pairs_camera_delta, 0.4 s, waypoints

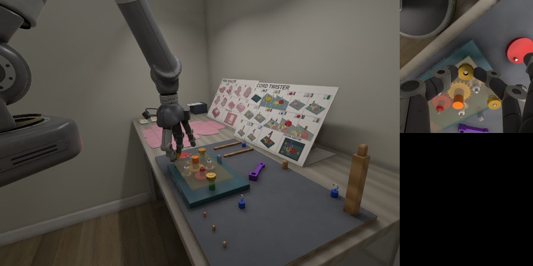R -85 69 713, 7 94 32, 30 -33 90, 22, tips 0 -25 175, 30 98 175, 0 21 178, -30 99 175. Base. Camera 374, -8 -95 -32

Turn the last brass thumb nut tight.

position x=+0 y=+0 z=+0 rotation rx=-0.1 ry=+4.2 rz=+1.5 grip=+4 thumb thumb_x=+0 thumb_y=-2 thumb_z=+0 index index_x=+0 index_y=+4 index_z=-2 middle middle_x=+0 middle_y=+2 middle_z=+0 ring ring_x=+0 ring_y=+3 ring_z=-2 | base forward=+0 left=+0 turn_left=+0.0
